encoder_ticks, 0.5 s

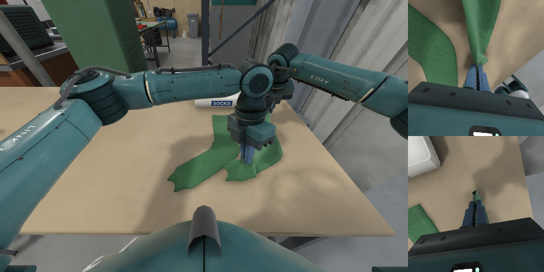R joints 94 37 -87 79 -107 92 -133, 597 -258 65, 26 -20 -95, -14 -98 17, 4. L joints 94 -1 -86 86 104 -89 28, 359 -118 61, -16 -10 -98, -85 -50 19, 4. Torso joints 242. Base. Head 0 43. Camera 112 0 375, 73 0 -68, 0 -100 0
3112,2473,1054,2948,834,3091,540,4,3122,2032,1068,3021,3228,1039,2365,4,242,0,0,2048,2049,2538

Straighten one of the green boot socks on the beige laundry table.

3131,2422,1060,2961,831,3111,579,6,3131,2110,1096,3109,3252,1024,2405,6,243,0,0,2048,2047,2538
